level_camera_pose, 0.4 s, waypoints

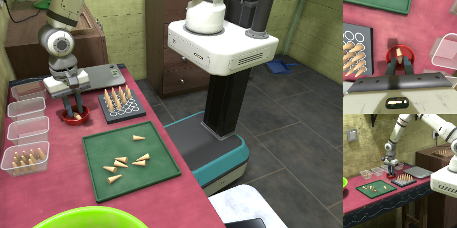R -279 475 602, 1 100 0, -78 1 -63, 21. Base. Camera 506, 2 62 78, 100 -4 0
R430619401501600500422501437021 B500500500

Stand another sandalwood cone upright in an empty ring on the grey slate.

R452612386500600500452500412025
